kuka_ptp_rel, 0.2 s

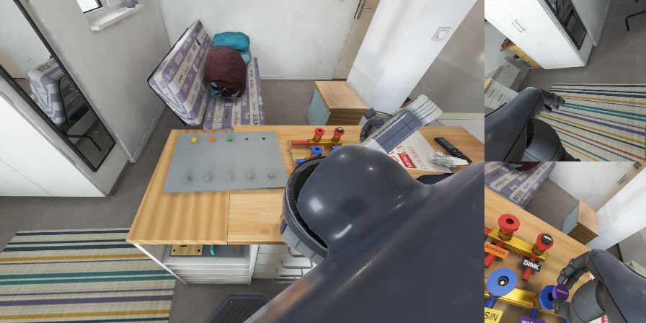R joints 81 57 24 61 4 -87 -42, 131 -791 1060, 0 0 -100, 54 -84 0, 21, tips 16 29 124, 24 64 125, 6 64 125, -10 43 56, -22 42 51. L joints 89 54 -77 120 50 -82 18, 422 329 1065, 0 0 -100, -100 0 0, 96, tips 15 12 123, 21 -106 124, 4 -106 125, -13 -107 122, -28 -104 102. Torso joints 690. Base. Head -45 48. Camera 88 -57 1549, 47 -47 -74, -71 -71 0

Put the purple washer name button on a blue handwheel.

R: PTP_REL {A1 0.02, A2 -1.12, A3 0.23, A4 -0.46, A5 0.34, A6 1.44, A7 -0.56}
R: GRIP(6.2)
